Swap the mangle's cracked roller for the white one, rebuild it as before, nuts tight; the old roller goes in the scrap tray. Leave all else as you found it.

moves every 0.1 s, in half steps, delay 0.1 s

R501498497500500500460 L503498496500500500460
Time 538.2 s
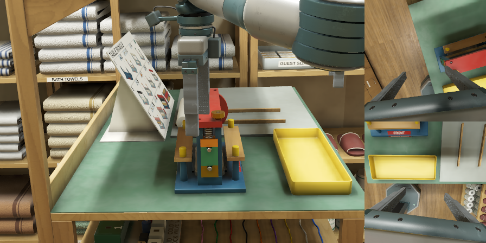C518 R597581573500600500520500598128e646529640 L504579487500600500519500598128e549523416

R497496495500502500460 L505494496500510500460
R489490492500504500460 L505486491500524500460
R473482484500510500460 L507474488500550500460
R451472477500518500463 L508464480500576500460
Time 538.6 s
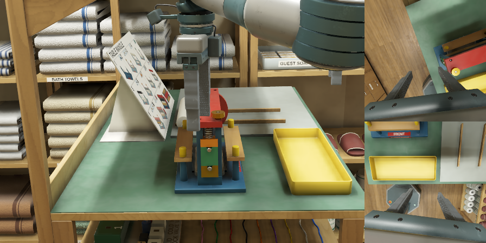C518 R595580572500600500522500598053e643529639 L505577486500600500532500595056e549523415

R432464468500528500500 L512462479500598500500
R417462462501534502500 L511466477500608500500e505486482
R411464458501542502500 L510476480500610500500e504486485
R409470457501548502500 L511482481500610500500
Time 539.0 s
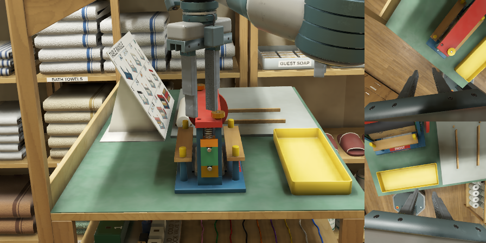C518 R581574566500600500541500591045e630525633 L506571483500600500582500557046e550520411

R407476458501554502500 L510488484500610500500
R406482456501558502500 L509490482500612500500
R405486455500562500500 L509492482499612498500
R403488456501564502500 L510490484499612498500
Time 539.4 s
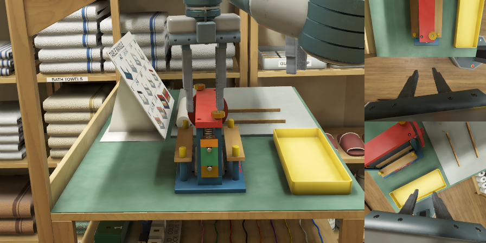C518 R564570559501600500570499572045e615522623 L507570480500600500600500492046e550520408

R403490456501566502500e429480436 L510490484500610500500e500498491
R403490456501566502500 L510490484500610500500e503494488
R403488456501566502500 L510490484500610500500e505482487
R403488456501564502500 L510490484500612500500e505482487
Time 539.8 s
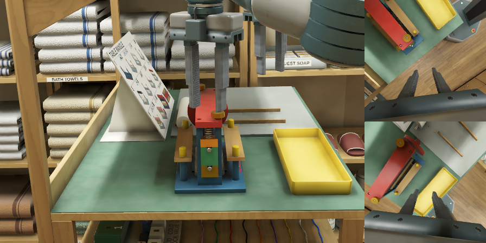C518 R546569551502600500592499538045e603518611 L509568477500600500572500431046e551519406

R402490458502564504500 L510490484500612500500e505486487
R402490458502564504500 L510490484500612500500e503496488
R404490457500566504500 L510490484500610500500e501506488
R403488456499566503500 L509490482500610500500e501506488
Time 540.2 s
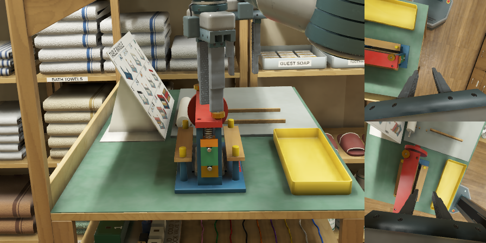C518 R529567543501600500600499499045e592515597 L510567475500600500512500401046e551517403

R407490458499562503500 L510490484500608500500e500508491
R413490462501558502500 L509490487500606500500e501504493
R432492468502546504500 L508492489502590499500e501504493
R452494479502534504500 L507494492500566500500
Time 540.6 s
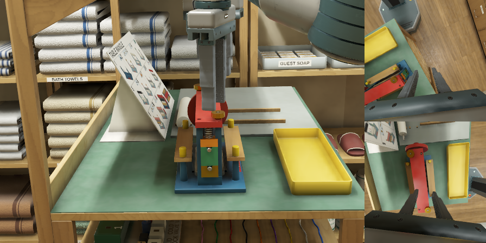C518 R513566536502600500593498463045e583514581 L511566472500600500450500413046e552518400

R474496488502520504500 L506496495500538500500
R489496496 L504496498500518500500
hold
L503498501
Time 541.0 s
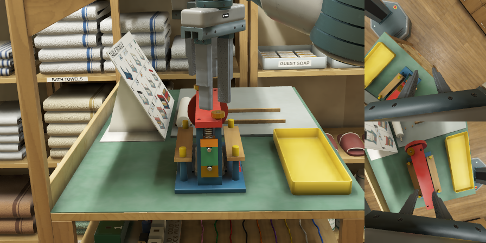C518 R509565535501600500589500455045e582513577 L512565471500600500436500424046e552518399

hold
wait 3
R505496502 L504496500
hold
L504496500
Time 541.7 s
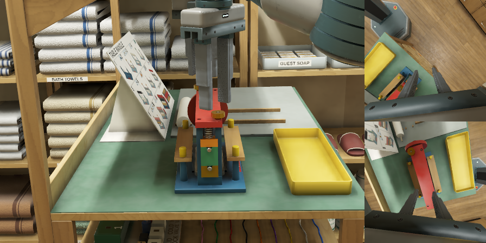C518 R509565535500600501590500456045e582513577 L512565472500600500436500423046e552518399

hold
hold
B500499500
B501492502
B502479506
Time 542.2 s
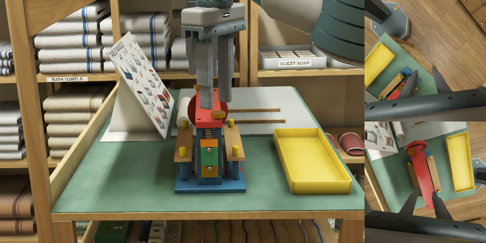C518 R510565535500600501590500456045e582513578 L512565472500600500436500423046e552518400

B504464509
B505452512
L505496511 B506444514
B506440515
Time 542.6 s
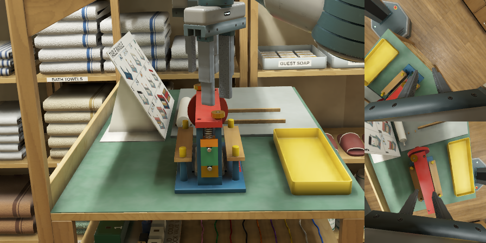C518 R509565546500600501591500458045e580513594 L514565483500600500438500422046e556518415

B507439515
B507442515
B506449513
B504459510
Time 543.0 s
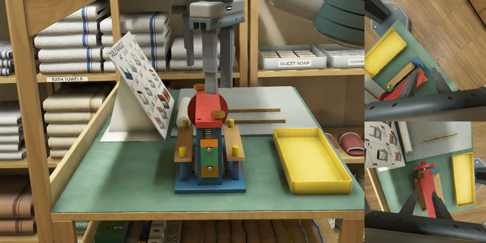C518 R508565564500600500593500462045e577513613 L515565501500600500442500419046e561518433

B503472507
L503498492500500500500 B501486504
hold
hold
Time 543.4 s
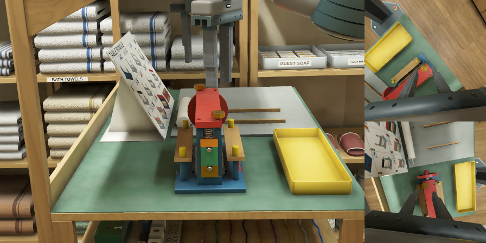C518 R508565572500600500593500464045e576513620 L516565509500600500443500418046e563518439

hold
L502498506
hold
hold
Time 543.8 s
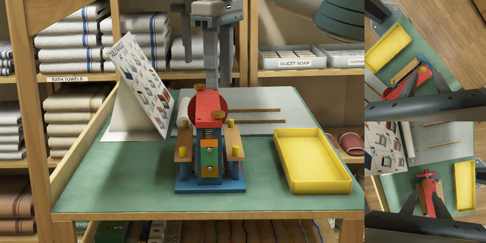C518 R508565570500600501593500464045e576513619 L516565507500600500443500418046e562518439

hold
hold
R505522502500498500500 L503510501500502500500
R507544508498494501500 L504524505
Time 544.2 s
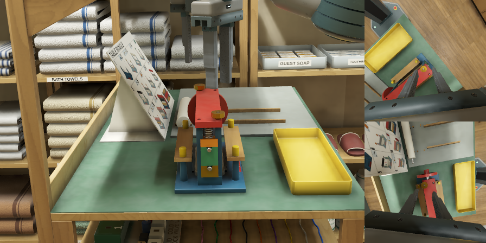C518 R508565570500600501593500464045e576513620 L516565508500600500443500418046e562518439

R506544511 L505534507500504500500
L505534507500504500500
L504522505
R506498498
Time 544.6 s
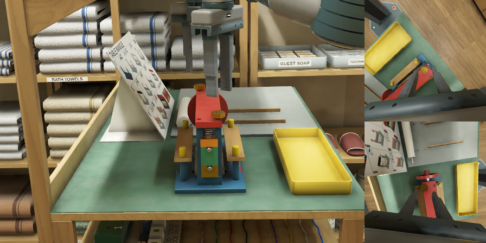C518 R508571572500600500594500466045e576517623 L516571509500600500441500419046e562521439

hold
hold
hold
R497516510 L497516510501502502500
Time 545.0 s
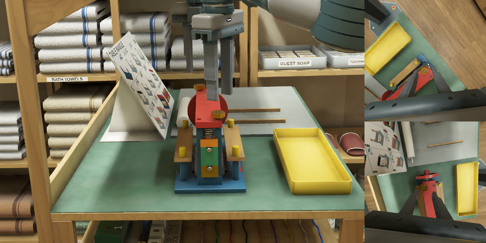C518 R508571572500600500594500466045e576517623 L516572509500600500441500419046e562522439

R495534517 L495534517
R496552517 L496552517
R500554511 L499554509
R501542504501500502500 L501544502
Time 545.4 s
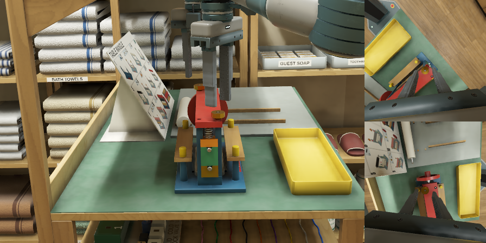C518 R507578574500600500594500466045e576522624 L515578511500600500440500420046e561526441

R502526499 L504526499
R504510499 L504510499
L502502499
hold
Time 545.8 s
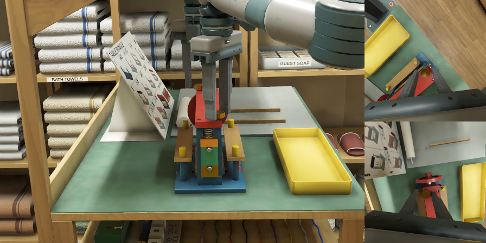C518 R507583574500600500594500466045e576524625 L515583511500600500440500420046e561528440

hold
hold
R502498499500500500460 L503498501500500500460
R502498499500500500460 L503498501500500500460
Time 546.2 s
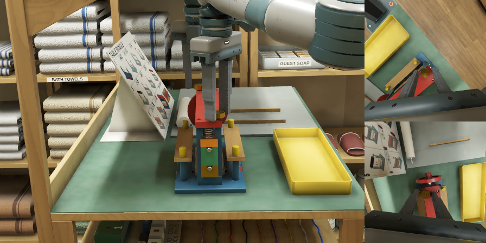C518 R507583574500600500594500466040e576524625 L515583511500600500440500420046e561528440

R500498500500502500472 L503498501500500500460
L503498501500500500490
L503498501500500500490
L503498501500500500490
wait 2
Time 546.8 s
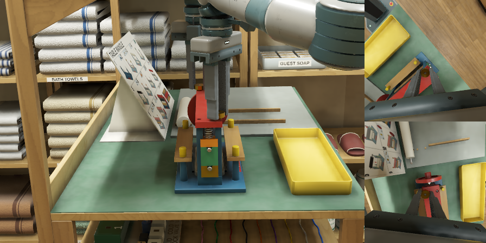C518 R508583574500600500594500466027e576524625 L515583511500600500440500420028e561528440

hold
hold
R500498500501456502500e497496493 L503498501500456500500e500496504
R500498500501412502500 L503498501500412500500
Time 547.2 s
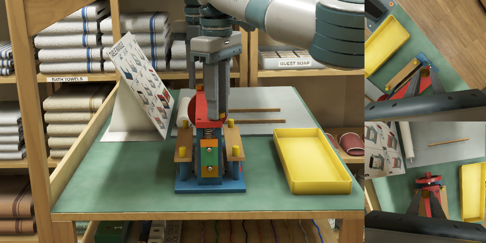C518 R508583574500600500594500467027e576524625 L515583511500600500441500419028e561528440

R500498500501380502500 L503498501500380500500
R500498500500372500500 L504498500500374500500e501498502
R500498500500372500500e500504496 L504498500500374500500
R500498500500372500500 L504498500500374500500
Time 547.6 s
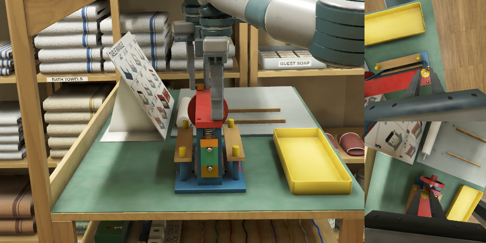C518 R508583574500600500594500535027e576524625 L515583511499600500507500400027e561527440

R500498500498372501500 L503498501500372500500
R500498500498370501500 L503498501500372500500
R500498500498370501500e497502493 L503498501500372500500
R500498500499370503500 L503498501500372500500e498498507
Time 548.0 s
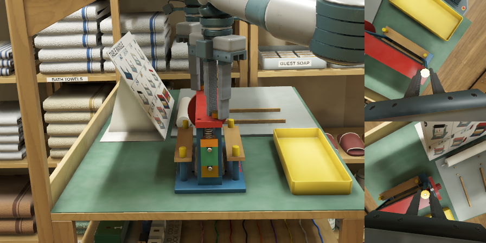C518 R508583574500600500541500591027e576525625 L515583511500600499576500434027e561527440

R500498500498372501500 L503498501500372500500
R500498500498372501500 L503498503500372500500
R499498498498370501500 L503498503500372500500e500496504
R499498498498370501500 L503498503500372500500
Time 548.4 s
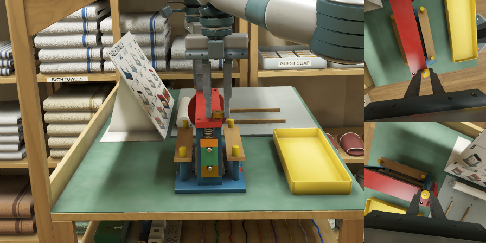C518 R508583574501600500465500594027e576525625 L515583511500600499600500508027e561526440

R499498498498370501500 L501498502500372500500
R499498498498372501500e497502493 L501498502500372500500
R501498497498372501500 L501498502500372500500
R501498497498372501500 L501498502500374500500e500494504
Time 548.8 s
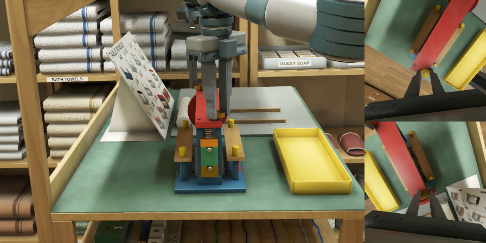C518 R508583574500600500409500541027e576525625 L516583511501600499565500576027e561526440

R501498497498370501500 L501498502500374500500
R501498497500370500500e497500491 L501498502501372502500
R501498497500370500500 L501498502501372502500
R501498497500370500500 L501498502501372502500
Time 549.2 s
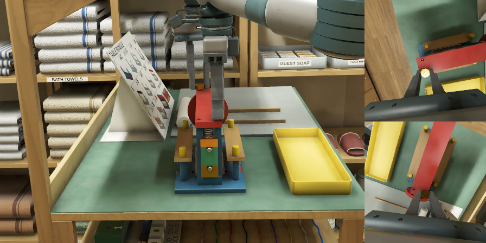C518 R508583574500600501407500464027e576525625 L516583511501600500492500600027e561525440

R502498499499370498500 L501498502500372500500e500492504
R502498499499372498500 L500498500500372500500
R502498499500372500500 L500498500500372500500
R502498499500372500500e497500493 L500498500500372500500
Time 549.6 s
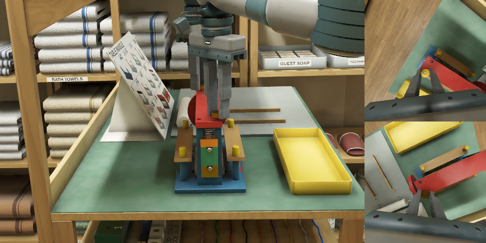C518 R508583574500600500460500408027e575526625 L516583511501600501424500565027e562523440

R502498499500372500500 L500498500500372500500
R502498499500380500500 L502498499500380500500
R502498499500416500500 L502498499500416500500
R502498499500458500500
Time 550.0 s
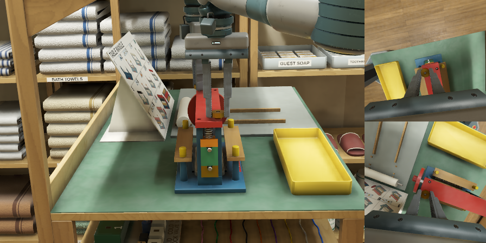C518 R508583574500600501534500406027e575526625 L515583511500600501400500494027e562523439

hold
R502498499500498500500
hold
R502498499500508500511 L502498499500506500511
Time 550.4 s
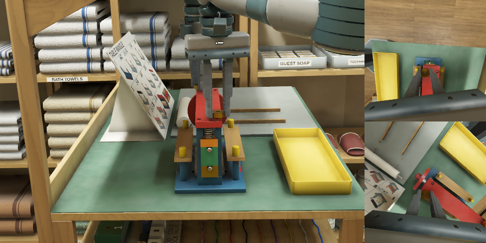C518 R508583574500600501544500410027e575526625 L515583511500600501401500484027e562523439

R502498499500546500500 L502498499500544500500e498496507
R503498501500588500500e497498493 L502498499500588500500
R503498501500620500500 L503496501500620500500
R503496501500630500500 L503496501500630500500
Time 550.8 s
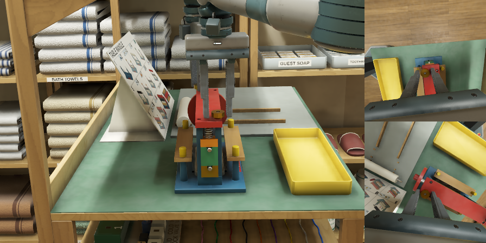C518 R507583574500600501513500401038e575526624 L515583511500600501401500517038e562522440

R504498500500632500500e497498493 L503498501500630500500
R504498500500632500500 L502498499501630502500
R503498501500632500500 L504498500501632502500
R502498499500630500500 L504498499500632500500e498504507
